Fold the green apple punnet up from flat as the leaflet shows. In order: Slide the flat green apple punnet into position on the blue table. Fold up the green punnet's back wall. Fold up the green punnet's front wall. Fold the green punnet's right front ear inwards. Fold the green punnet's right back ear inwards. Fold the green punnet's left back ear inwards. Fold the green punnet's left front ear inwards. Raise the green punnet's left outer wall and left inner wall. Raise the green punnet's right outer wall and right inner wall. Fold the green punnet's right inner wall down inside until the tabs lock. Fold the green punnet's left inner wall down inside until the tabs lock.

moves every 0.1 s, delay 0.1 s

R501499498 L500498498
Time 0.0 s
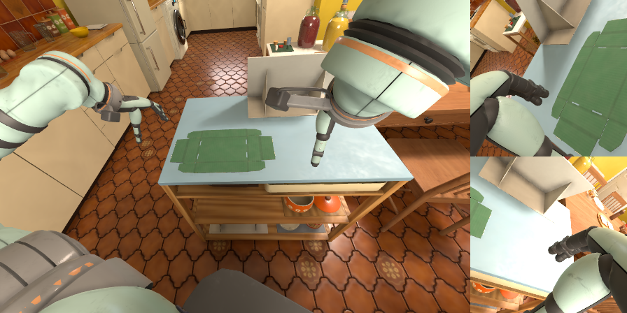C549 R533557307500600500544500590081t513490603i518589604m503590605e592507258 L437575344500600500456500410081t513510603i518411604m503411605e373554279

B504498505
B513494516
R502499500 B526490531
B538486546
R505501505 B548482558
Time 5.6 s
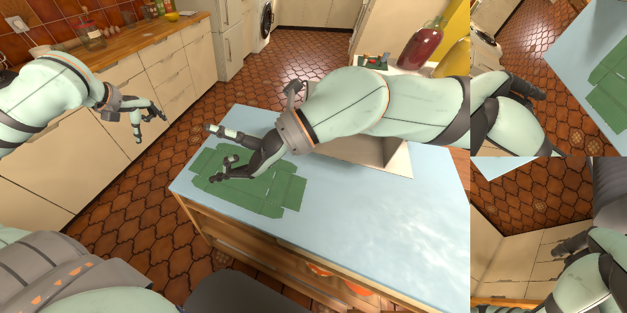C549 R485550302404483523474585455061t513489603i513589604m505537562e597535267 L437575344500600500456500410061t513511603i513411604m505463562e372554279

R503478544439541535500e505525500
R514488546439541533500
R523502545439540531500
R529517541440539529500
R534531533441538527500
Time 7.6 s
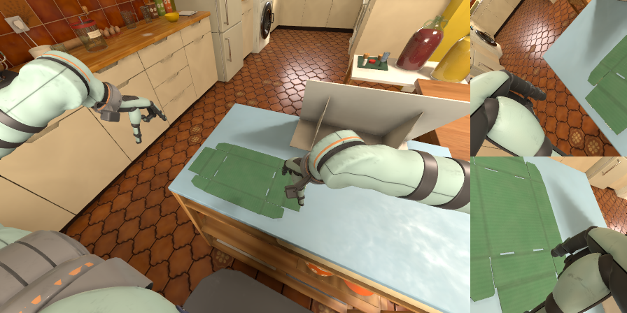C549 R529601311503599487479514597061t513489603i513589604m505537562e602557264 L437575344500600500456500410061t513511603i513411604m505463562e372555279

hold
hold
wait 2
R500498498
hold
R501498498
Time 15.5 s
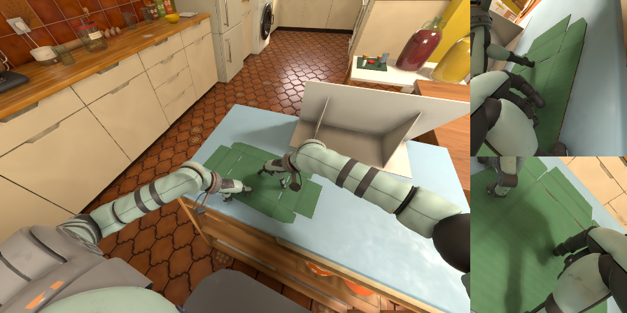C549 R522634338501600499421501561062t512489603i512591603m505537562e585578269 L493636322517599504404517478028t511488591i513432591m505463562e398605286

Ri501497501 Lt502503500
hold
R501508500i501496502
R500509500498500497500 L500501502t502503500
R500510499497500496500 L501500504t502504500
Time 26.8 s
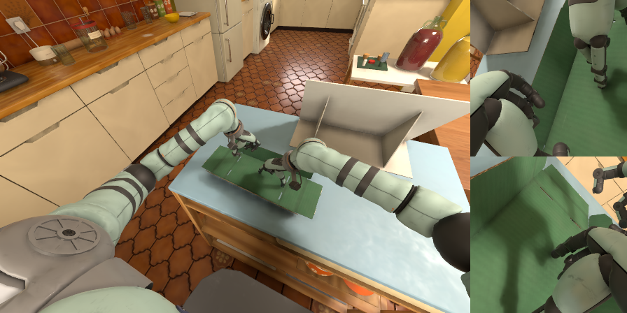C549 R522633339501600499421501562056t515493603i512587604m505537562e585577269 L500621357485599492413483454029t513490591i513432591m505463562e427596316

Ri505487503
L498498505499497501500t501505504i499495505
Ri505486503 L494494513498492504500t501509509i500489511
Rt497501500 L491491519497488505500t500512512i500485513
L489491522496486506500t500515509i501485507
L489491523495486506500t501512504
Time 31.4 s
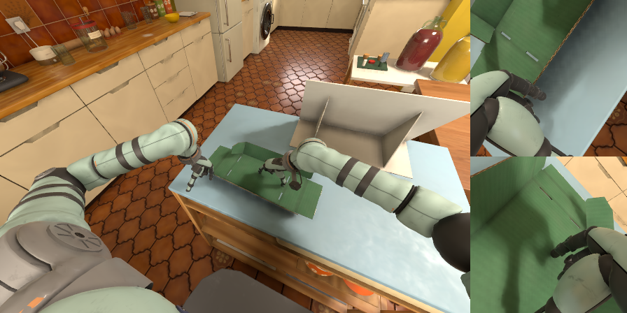C549 R522633339501600500421501562056t513494603i513587604m505537562e585577269 L463622331471588463445453431060t513510603i513412604m505463562e396583305

L522494522e525504519
L528493513e526502521
L531493502i500499500e525502519
L529495493e522502514
L522497487i500499499e515501508
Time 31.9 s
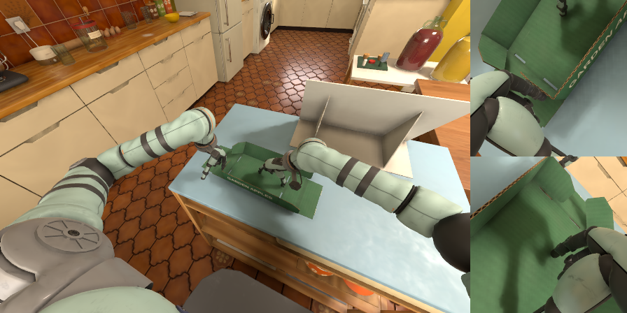C549 R522633339501600500421501562056t515493603i513587604m505537562e585577269 L477619337470588463445453431060t513510603i513411604m505463562e409584315

L514498485e509502504
L508499488
L502499496
L495496507
L489494514i500500501
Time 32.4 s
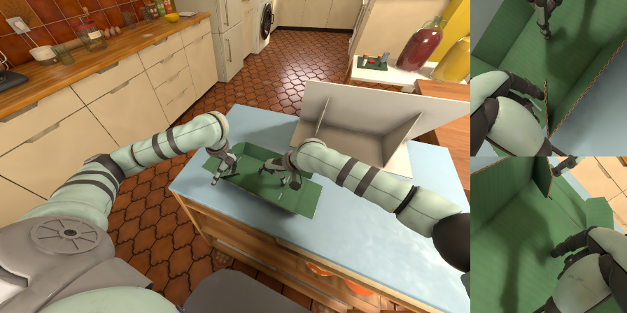C549 R522633339501600500421501562056t515494603i513587604m505537562e585577269 L482619333471588463445453431061t513510603i513411603m505463562e411584316

L482493515
L479489512
L480483506
L485484502
L493491501
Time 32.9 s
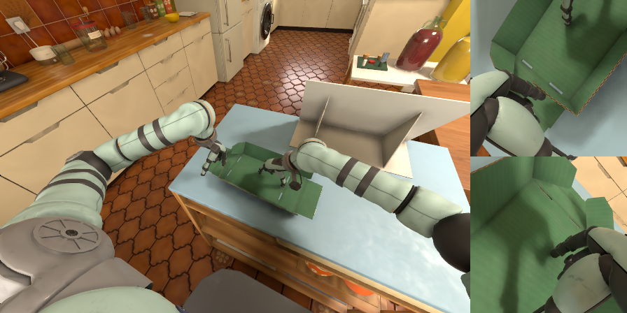C549 R522633339501600500421501562056t515493603i513587604m505537562e585577269 L472612338471589464445453431061t513510603i513411604m505463562e403577314

hold
Rt501501500
hold
hold
hold
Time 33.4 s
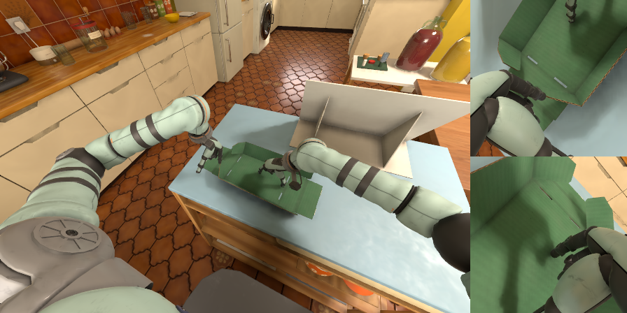C549 R522633339501600500421501562056t515494602i513587604m505537562e585577269 L471611339471588463445453431061t513510603i513411604m505463562e403577314

R502496495 L505501500502510498500e504514497
R503480493496500496500 L511502501505520495500
R504464490497504496500t498498501i502491502 L513501502506524494500
R504457483497509496500t497497501i497509499 L513500501505524493500
R503468473496515495500t498497501i496513497 L514501500505523493500e513524493
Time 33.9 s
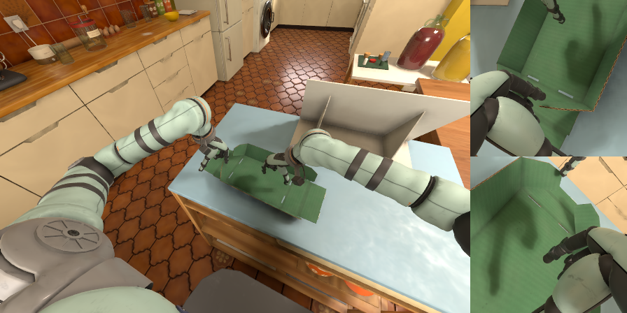C549 R524623334504600496424506565050t515493603i517575607m505537562e589571268 L476612339469592478424462447061t513510603i513411604m505463562e405583311

R501482467494521495500t499497500i496512497 L514501502505523493500e515524494
R500491466493523495500 L515502504503524492500
R500494468493524496500 L516503506502524492500
R500495469492524496500 L516503506502523492500
R499496469492524497500 L517502506501523491500e521514500
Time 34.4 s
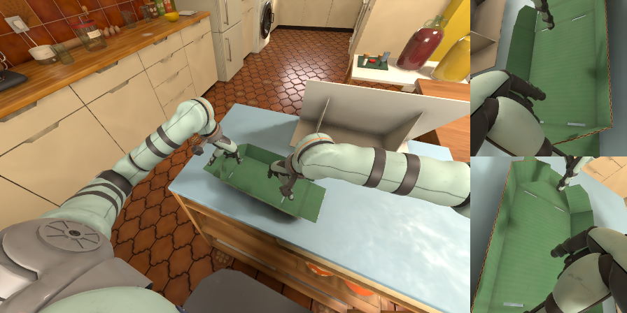C549 R524615316509598481461521590061t513489603i513589604m505537562e595556268 L485614343479598497403479489061t513510603i513411604m505463562e414595309

R498496469492524498500 L518502506500524491500e524512502
R499496470492524498500 L519502506500524492500e524508505
R500495472491523499500 L521504506500523492500e526505506
R500495473491523500500 L522509505499522492500e528505506
R500496474492524500500 L520516501499517494500e526508501
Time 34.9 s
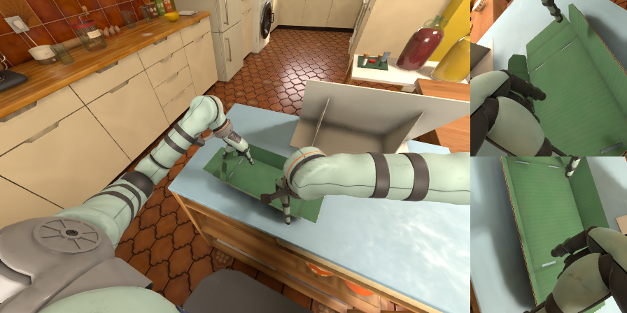C549 R523613300498593465503535593061t513489603i513589604m505537562e593546270 L496618347495600501406495533061t513510603i513411604m505463562e428599312

R500496475492524501500 L517522497499510497500e522512495
R501495477492521502500 L513522495500504499500
R501496480493518502500 L509520494
R501498488496511501500 L504511496
L501502498
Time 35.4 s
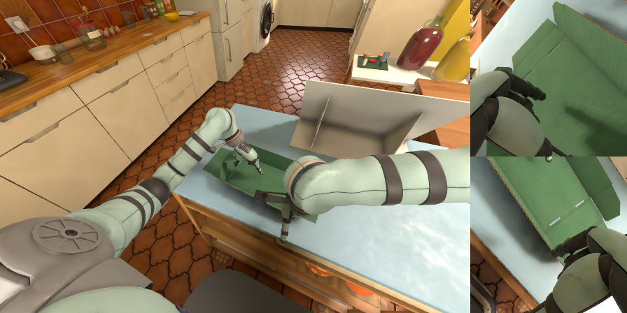C549 R523612290482589457534547582061t513489603i513589604m505537562e592540270 L503628346498600500409498542061t513510603i513411604m505463562e435605309

R500499499 L500499499
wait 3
L500498498
L500497497
hold
hold
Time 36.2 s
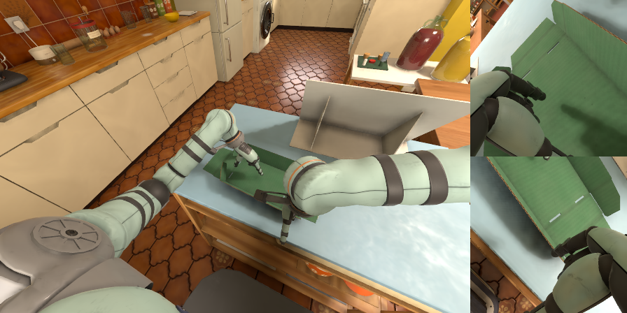C549 R523612290482588457534547582061t513489603i513589604m505537562e592540270 L503628345498600501409498542061t513510603i513411604m505463562e434605308

hold
L504506494
R501499498 L506513490
R503499494 L505514492
R505500490 L502512496
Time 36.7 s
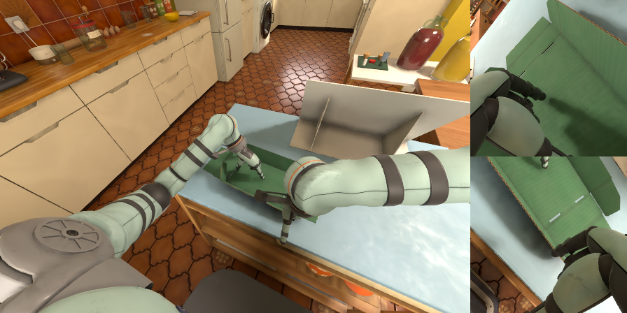C549 R523612289482588457534547582061t513489603i513589604m505537562e593540270 L504633343498600501409498542061t513510603i513411604m505463562e435608306

R504510492 L501509498501500502500
R503520497 L500510498502500504500
R505522501
R508518505 L501510500i502502501
R514509512 Li503503501
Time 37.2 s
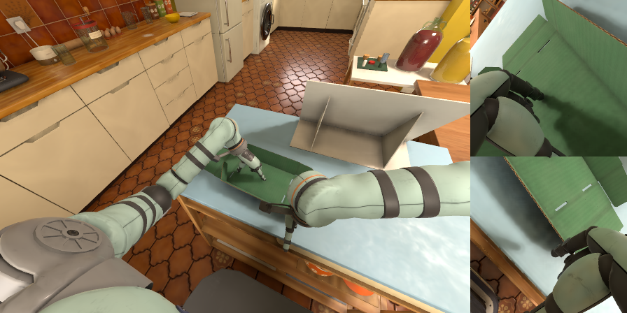C549 R526621289482588457534547581061t513489603i513589604m505537562e595547270 L505634344499600502409498542062t513510603i512409603m505463562e437608306

R518500521 L501510499
R513495527 Li502504502
R504492530
R492492530 Li503504502
R483494526 L501510499501500505500i503504502
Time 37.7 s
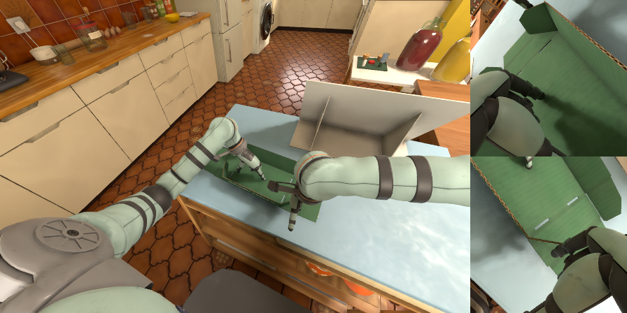C549 R529619303482588456534547581061t513489603i513588604m505537562e594547271 L505634344499600501409499542062t513511603i512410603m505463562e436608306

R479496516i501501500
R480498508 Lt499499500i502505502
R485499503i501501500 Li502505502
R492498500i500501500
R504497499
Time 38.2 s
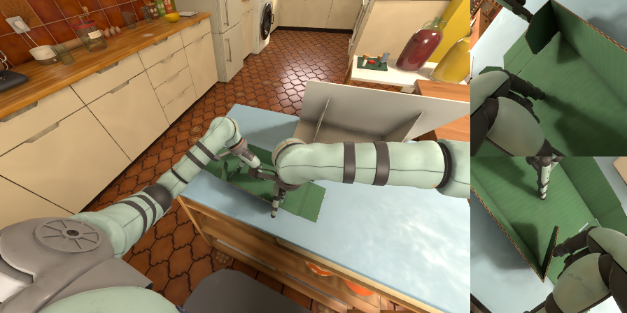C549 R520618307482588457534547581061t513489603i513589604m505537562e585547276 L505634344499600501409499541062t513511603i513410603m505463562e437608306

R516495498 Li502506502
R522493493 Lt499498500
R523490489
R518485486
R514482488i500501500 Lt499497500
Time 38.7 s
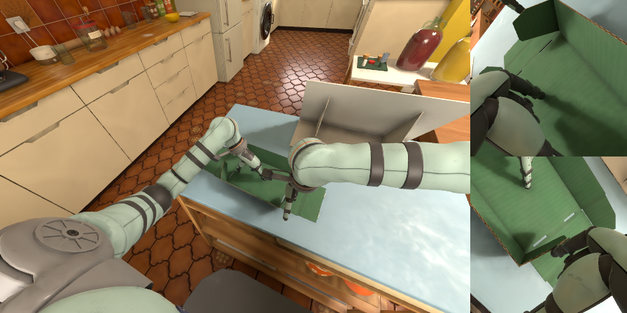C549 R529615304482589457534546582061t513489603i513588604m505537562e592545272 L505634344499600501409499541062t513511603i513410603m505463562e437608306

R515488504501500499500 Li502507503
R518496521e505505497 Lt499495501
R522501533502500499500 Li503508503
R525502538503500499500
R526501539503500499500 Li503509503
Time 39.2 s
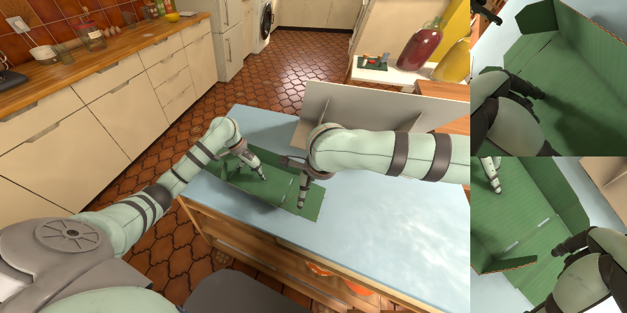C549 R540611315483590460535543583061t513489603i513589604m505537562e597544268 L505634344499600501409499541061t513510602i513410603m505463562e436608306

R526501538504500499500
R525502538504500498500
R524502536504500498500 Li502509503
R520501529 Li502509503
R514502521502500499500
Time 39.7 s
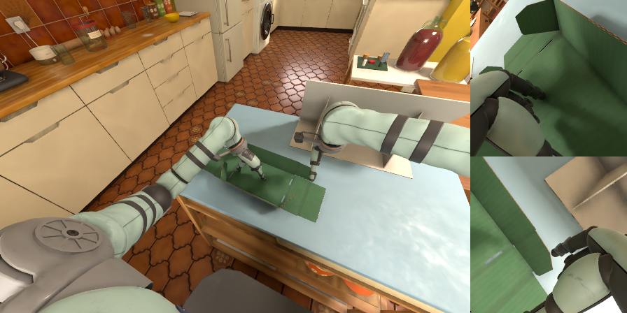C549 R553612334485592464536539585061t513489603i513589604m505537562e594549270 L505634344499600501409499541060t513509603i513410603m505463562e436608306

R507511511 Li502510503
R503521503
R501522497
R500517492 Lt500497500
R497509483
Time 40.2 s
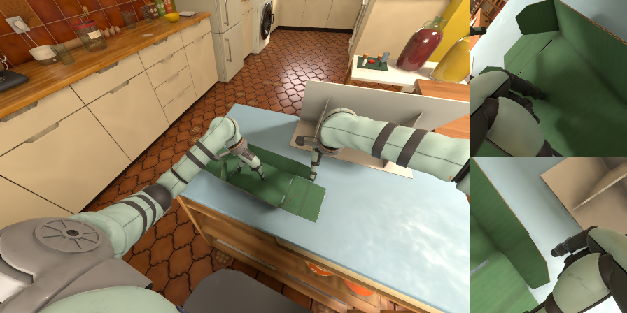C549 R554622335486593465536537586061t513489603i513589604m505537562e594554270 L505634344499600501409499541059t513509603i513410604m505463562e436608306

R491501475
R483496476 Li502511503
R475493483
R470493494
R469495504i500499500
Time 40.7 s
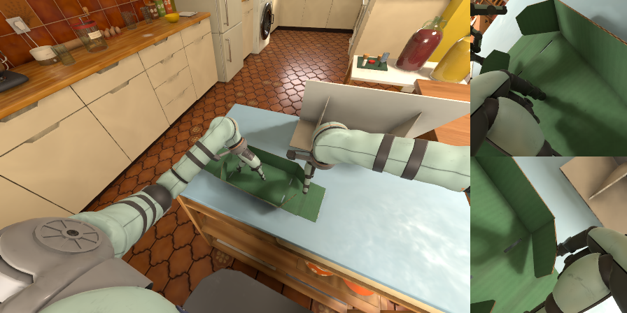C549 R545620326486593466536537586062t513489603i513590603m505537562e595552270 L505633344499600501409499541058t513508603i513411604m505463562e436608307

R475497512
R483498515
R490499513i501500500
R497499508501500501500 Lt501499501i503512503
R503497497 Li502512503
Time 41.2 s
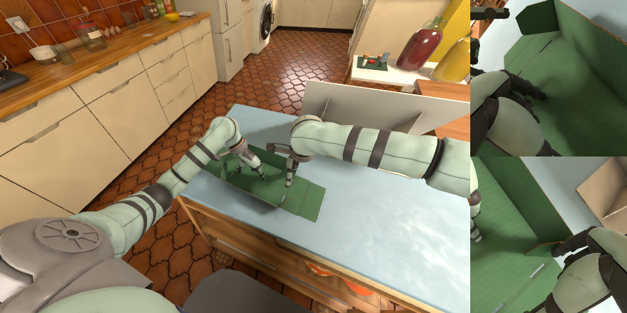C549 R535619332486593466536537585061t513489603i513588604m505537562e585552276 L505633344499600501409499542058t513507603i513411604m505463562e437608306

R509495488 Li502513503
R517493485 Lt501498500i502514503
R521491486 Li502515503
R521486491 Lt501498500
R518482497
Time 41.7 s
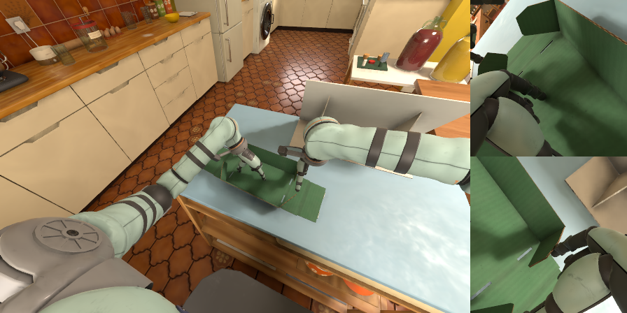C549 R543615325485593466536537586061t513489603i513588604m505537562e594548270 L505633344499600501409499542057t513507603i513412604m505463562e436608307

R510488500
R503496500
hold
hold
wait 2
R501500502
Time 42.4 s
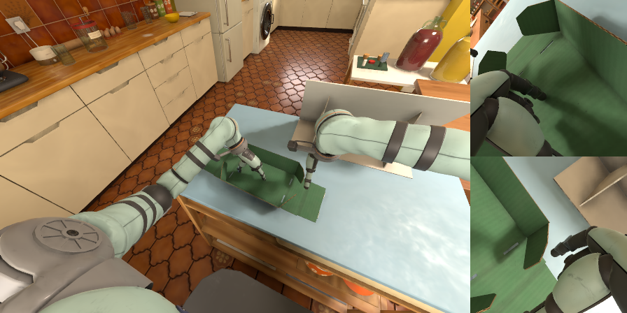C549 R545612325485593466536537586061t513489603i513588604m505537562e596546269 L505633344499600501409499542057t513507603i513412604m505463562e436608307

hold
R500500501
hold
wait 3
R501500499501499499500t500501500i500499500
R507504496505493498500t500506501i499490498
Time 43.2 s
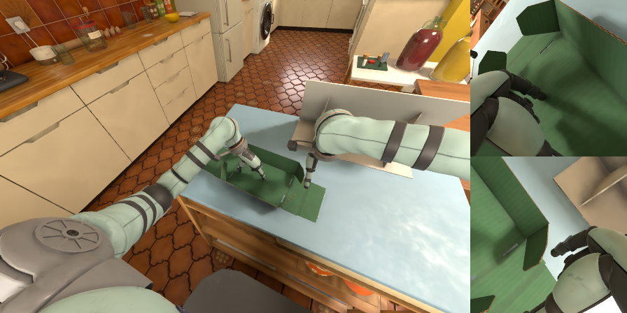C549 R546612325486593467536536586061t513489603i513588604m505537562e596546269 L505633344499600501409499542057t513507603i513412604m505463562e436608307

R514508492509486497500t500509499i499483489
R518509490511482497500t500512495i500484487
R518510489512482498500t500514488i500494492
R517511489513482498500t500511489i500499498
R517511489513482499500t500507500i501494498m500500499
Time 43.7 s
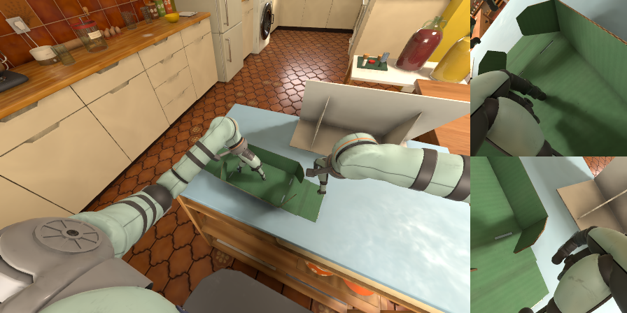C549 R554617321498598483511518598035t513506597i513570593m505537562e606551261 L505633344499600501409499542057t513507603i513412604m505463562e436608307

R516511488513482500500t499498501i500498498m500499500
R515514489513482501500t500502498i500499500m500500501
R512520491513483502500t500512494i501492498m500500499
R507525493512484503500t500498498i500501500m500501500
R503524495510487503500t500499498i500501500
